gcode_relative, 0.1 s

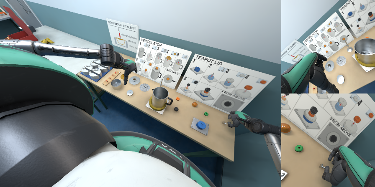R 524 -339 834, 0 0 -100, 100 2 0, 10, tips 18 29 107, 18 65 108, 6 44 74, -10 40 66, -21 39 60. L 386 296 1032, 1 0 -100, -100 1 -1, 70, tips 15 12 123, 15 -103 125, 6 -44 74, -10 -40 66, -21 -39 60. Base. Head 31 54. Camera 70 37 1433, 49 30 -82, 51 -86 -1

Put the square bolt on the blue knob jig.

T1 G91 G1 X-0.9 Y0.5 Z-3.6 A3.3 B0.2 C0.8 S9.7
T2 G91 G1 X0.0 Y0.0 Z0.0 A0.0 B0.0 C0.0 S70.2
